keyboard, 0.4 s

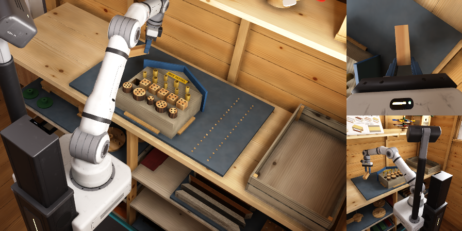R -30 1065 1461, -20 98 -10, -3 9 100, 33. Base. Camera 2049, 6 71 70, 100 -9 0

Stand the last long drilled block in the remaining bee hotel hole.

> a6 r40 s47 k3 e6 l14 x33
